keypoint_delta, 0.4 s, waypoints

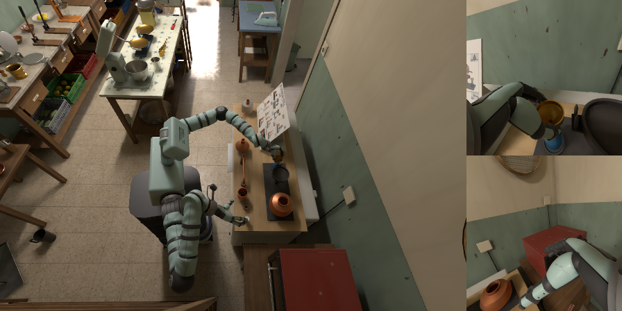R 53 879 296, 67 61 42, 55 -2 -84, 81, tips 13 -10 103, 18 89 104, 3 90 105. L 320 1097 705, 35 81 -48, -80 -1 -60, 44, tips 13 -10 104, 17 -68 105, 3 -66 105. Base. Camera 1245, 3 84 55, 100 -4 0

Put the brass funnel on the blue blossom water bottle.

R500500500500500500500500500 L500511500514498507490497489t500486498i500510499m500504499
